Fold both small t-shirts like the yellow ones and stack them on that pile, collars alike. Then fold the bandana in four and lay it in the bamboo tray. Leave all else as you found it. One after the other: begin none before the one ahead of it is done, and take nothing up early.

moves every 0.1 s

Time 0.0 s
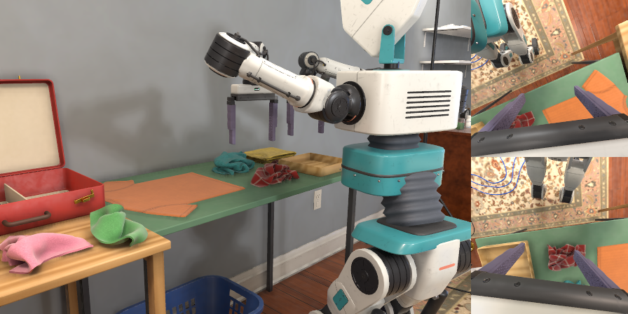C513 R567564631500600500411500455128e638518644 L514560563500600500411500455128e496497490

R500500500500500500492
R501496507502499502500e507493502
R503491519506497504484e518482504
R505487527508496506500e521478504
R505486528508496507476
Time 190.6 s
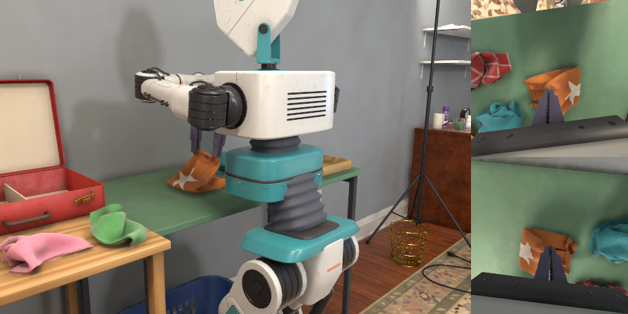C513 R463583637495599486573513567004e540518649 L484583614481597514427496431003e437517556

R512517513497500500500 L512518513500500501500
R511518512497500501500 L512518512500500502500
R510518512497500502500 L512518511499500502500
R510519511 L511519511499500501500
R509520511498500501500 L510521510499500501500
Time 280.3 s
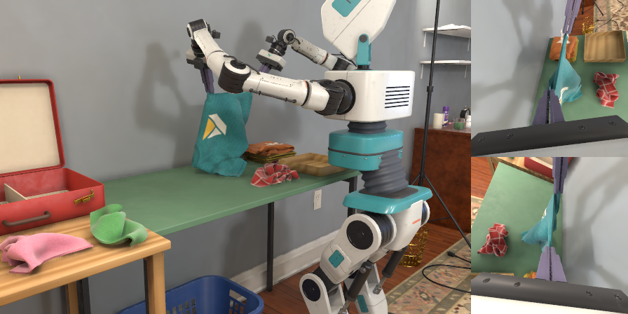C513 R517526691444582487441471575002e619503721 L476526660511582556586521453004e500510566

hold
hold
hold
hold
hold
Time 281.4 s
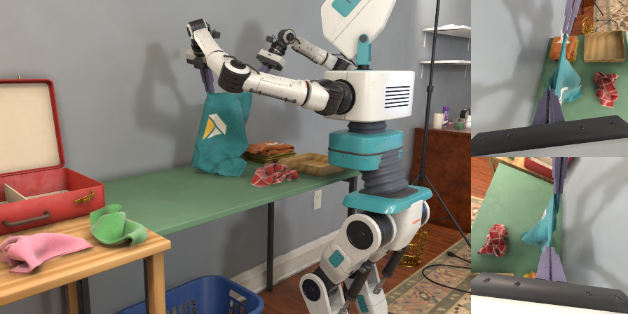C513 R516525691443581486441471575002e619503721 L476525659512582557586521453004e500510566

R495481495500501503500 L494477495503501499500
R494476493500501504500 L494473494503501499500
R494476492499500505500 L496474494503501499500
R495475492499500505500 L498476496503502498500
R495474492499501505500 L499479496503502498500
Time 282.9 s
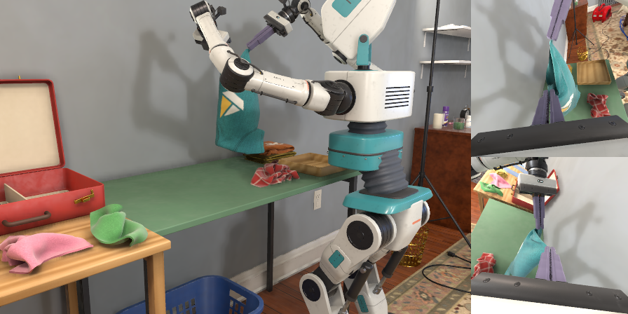C513 R513482674422562487453457577002e619486711 L490503656526565572584522450004e502509560

R500495500 L508516508
R500496501 L507520507
R500498500 L504513504
L501504501
hold
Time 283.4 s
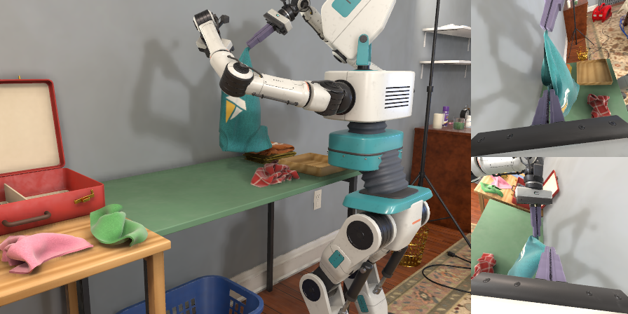C513 R513481674422562487453457577002e619485710 L492509659526565572584522450004e501512558

hold
hold
hold
hold
hold
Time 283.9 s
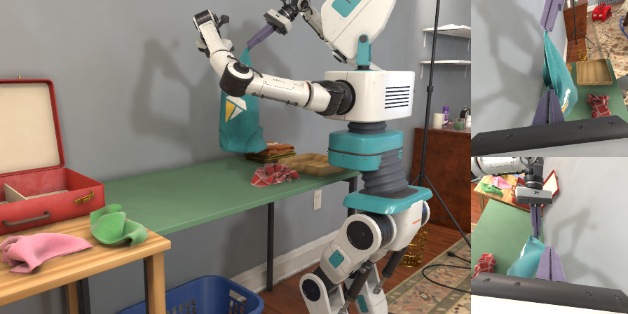C513 R513481675422562487453457577002e619485710 L492509659526565571584522450004e501512558

hold
hold
hold
hold
hold
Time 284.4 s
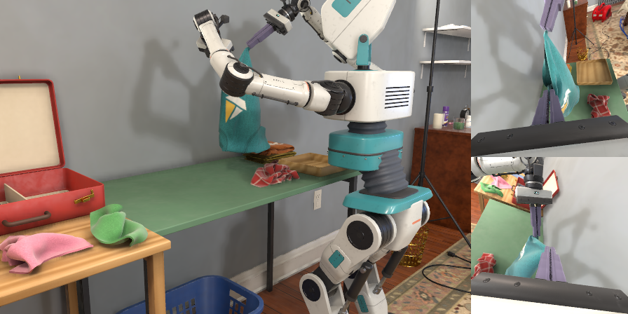C513 R513481675422562487453457577002e619485710 L492509659526565571584522450004e501512558

hold
hold
hold
hold
hold
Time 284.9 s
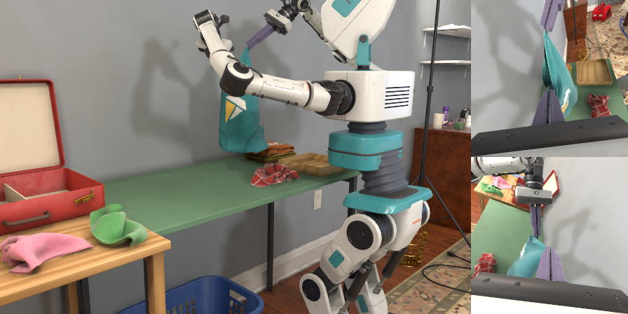C513 R513481675422562487453457577002e619485710 L492509659526565571584522450004e501512558

hold
L501500500501500500515
L501500501501500500522
R500500500501500500500
L501500500500501500523
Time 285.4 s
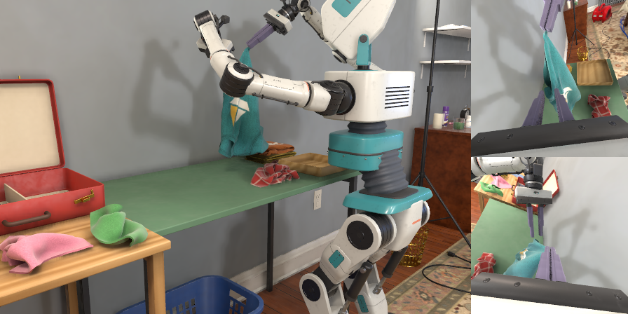C513 R513481675422562487453457577002e619485710 L492509659526564572584522450026e501512558

hold
L500500499501500500507
L497499495503501497500
L493498489506502494507
L487497480507502493500
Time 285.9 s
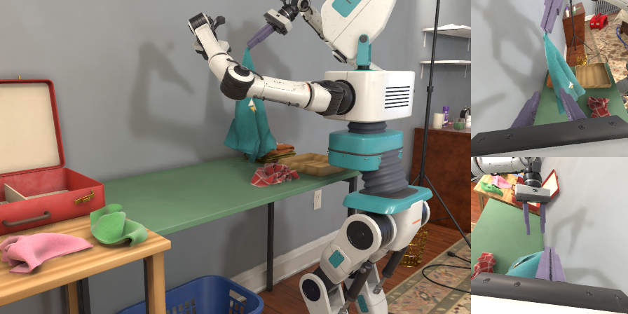C513 R513481675422562488453456577002e619485710 L491508655531558575584521449053e502514556

L483496473507502493507
L479495468507502493500
L478495467506502493500
L486497478504502495500
hold
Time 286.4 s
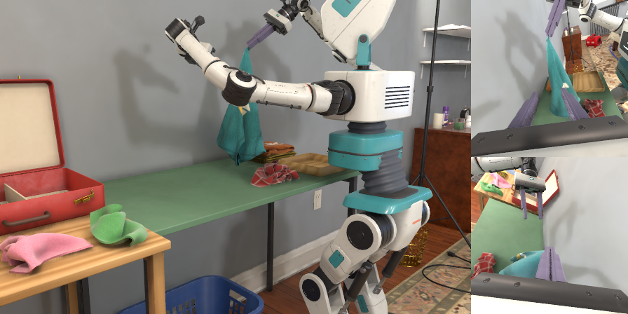C513 R513481674422562488453456577002e619485710 L481506641539546579584517448060e503518550

hold
R500499500
hold
hold
hold
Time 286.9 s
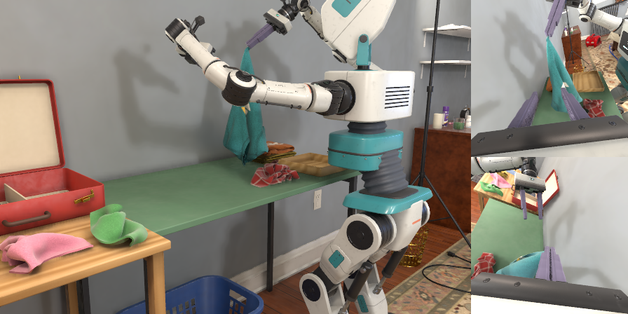C513 R513481674422562488453456577002e619485710 L481506641540546579584516448060e503518550

hold
hold
hold
hold
hold
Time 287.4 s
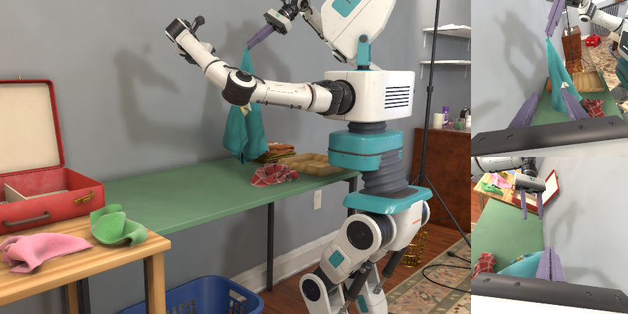C513 R513481674422562488453456577002e619485710 L482506641540546579584516448060e503518550

hold
hold
hold
hold
hold
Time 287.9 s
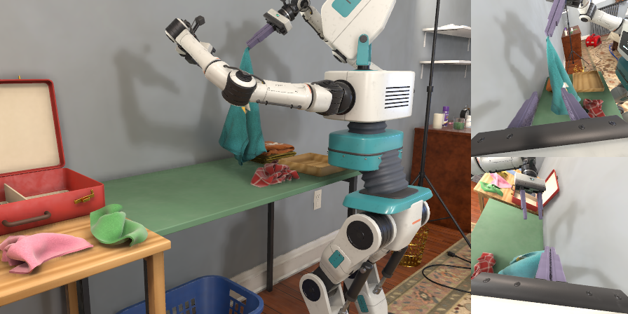C513 R513481675422562488453456577002e619485710 L482506641540546579584516448060e503518550

hold
hold
hold
hold
hold
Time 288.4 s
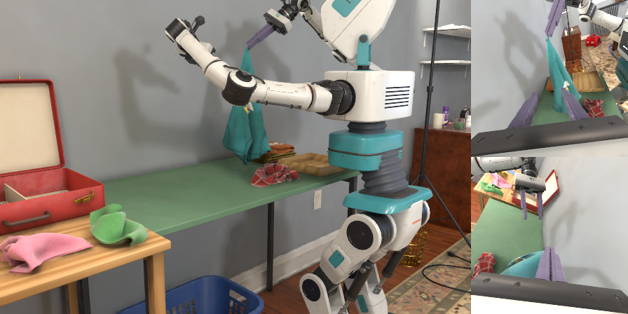C513 R513481675422562488453456577002e619485710 L482506641540546579584516448060e503518550

hold
hold
hold
hold
hold
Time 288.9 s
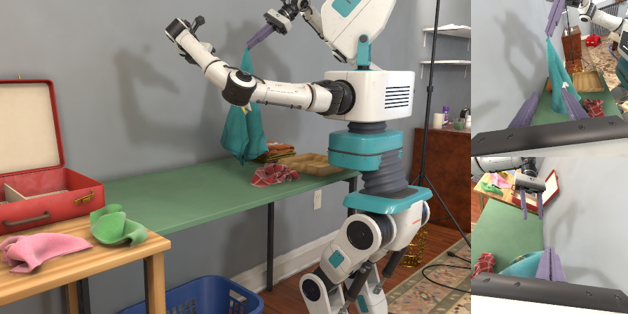C513 R513481675422562488453456577002e619485710 L482506641540546579584516448060e503518550

hold
hold
hold
hold
hold
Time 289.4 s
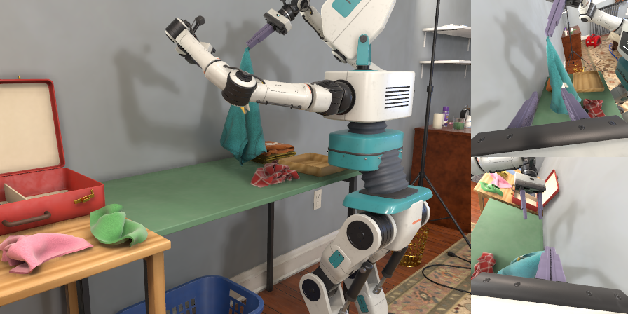C513 R513481675422562488453456577002e619485710 L482506641540546579584516448060e503518550

hold
hold
hold
hold
hold
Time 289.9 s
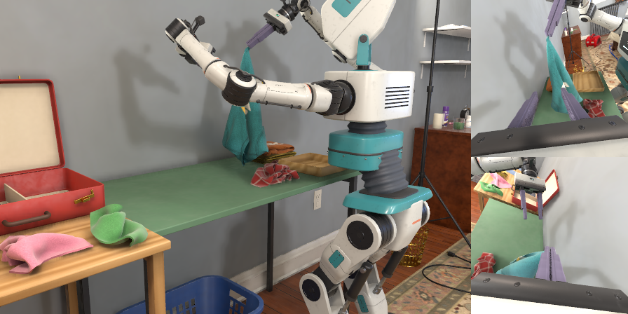C513 R513481675422562488453456577002e619485710 L482506641540546579584516448060e503518550

hold
hold
hold
hold
R504491500505499501500 L505502499495500503500
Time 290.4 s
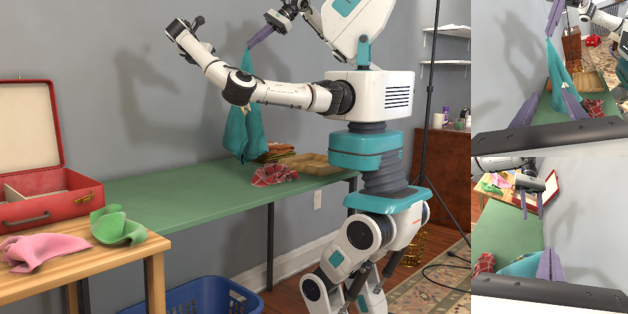C513 R513481675422562488453456576002e619485710 L482506641539547579584516448060e503518550

R507481500509497502500 L510503498491501506500
R510477500511497502500 L514504497489502507500
R511479501511497503500 L514507497489502506500
R511481502512497503500 L514509498489502506500
R512482503512496502500 L514509498489502506500
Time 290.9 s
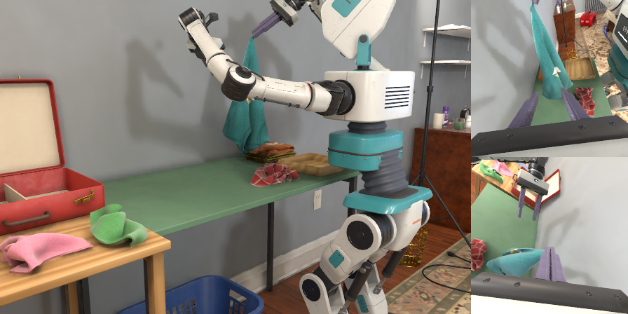C513 R519470675420560496451439562002e622478706 L489510640535567566580515442060e503515553

R514484503511496502500 L515510498489502506500
R515487503511497502500 L515511498489502507500e501492502
R516489504511497502500 L516512498489502507500
R517492504512496502500 L516512498490502506500
R518495504512496501500 L516514498490503505500
